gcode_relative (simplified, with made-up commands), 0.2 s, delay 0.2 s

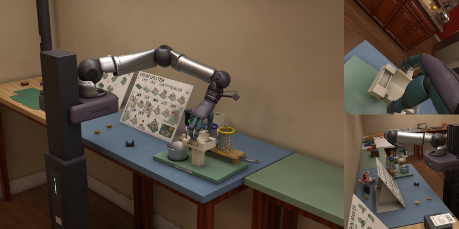R 261 -492 1052, 0 10 -99, -100 -5 -1, 92, tips 15 -7 124, 24 101 126, 6 100 125, -10 40 66, -22 39 59. Base. Camera -1103 -1708 1759, 66 68 -32, 71 -70 0

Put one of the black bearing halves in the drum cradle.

G91 G1 X0.3 Y0.3 Z0.8 A0.0 B0.0 C0.0 S91.8
